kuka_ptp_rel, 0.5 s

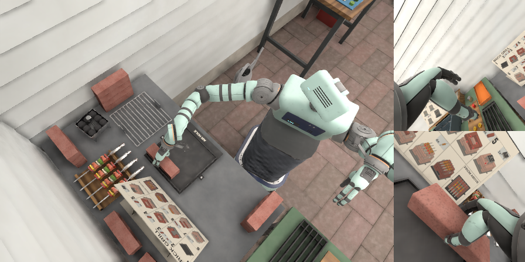R joints 41 69 -6 85 79 -85 49, 607 -501 71, -1 0 -100, 97 -26 -1, 51, tips 13 7 105, 20 71 105, 5 71 105. L joints 130 69 -47 103 117 -118 93, 504 133 512, 41 -6 -91, -89 16 -42, 72, tips 13 3 104, 20 -82 106, 5 -81 105. Torso joints 132. Base. Camera 900 -207 1295, -39 -17 -91, -52 85 6

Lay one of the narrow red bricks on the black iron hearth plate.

R: PTP_REL {A1 -2.65, A2 -1.61, A3 0.06, A4 0.17, A5 -3.01, A6 3.69, A7 -1.00}
R: GRIP(35.9)
L: GRIP(71.8)
